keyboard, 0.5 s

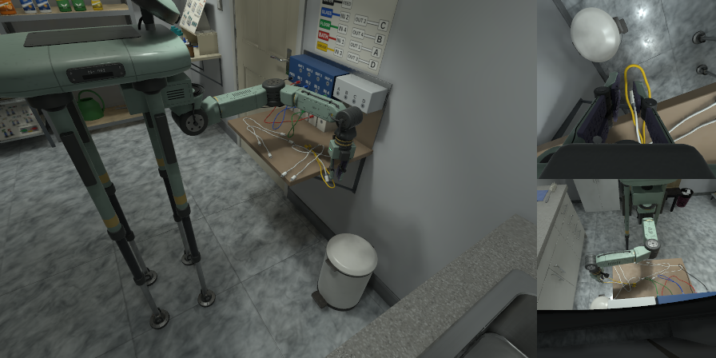R 283 664 852, -1 100 1, -100 0 -10, 19. Base. Camera 1495, 2 63 78, 100 -2 0

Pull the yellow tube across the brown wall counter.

> d1 f37 s1 x1
